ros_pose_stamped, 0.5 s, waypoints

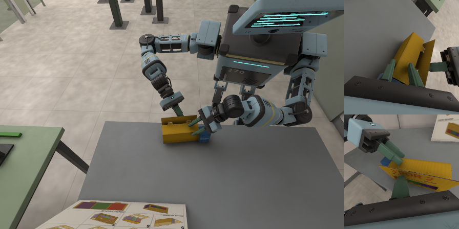R 510 -267 78, 53 71 -47, 80 -60 0, 0. L 564 -201 86, 26 -66 -70, -75 -60 28, 34. Base. Camera 989 -153 747, -57 -20 -79, -30 95 -2
right_pose: {position: {x: 0.5104, y: -0.2665, z: 0.0779}, orientation: {x: -0.767, y: -0.381, z: -0.461, w: 0.230}}
right_gripper: {position: 0.0000}
left_pose: {position: {x: 0.5644, y: -0.2014, z: 0.0856}, orientation: {x: 0.853, y: -0.353, z: 0.267, w: 0.277}}
left_gripper: {position: 0.0341}
base: {forward: 0.0000, left: 0.0000, turn_left: 0.000}

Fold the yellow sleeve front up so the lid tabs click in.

right_pose: {position: {x: 0.5234, y: -0.2615, z: 0.0771}, orientation: {x: -0.767, y: -0.381, z: -0.462, w: 0.230}}
left_pose: {position: {x: 0.5636, y: -0.2019, z: 0.0831}, orientation: {x: 0.853, y: -0.354, z: 0.265, w: 0.276}}
left_gripper: {position: 0.0338}
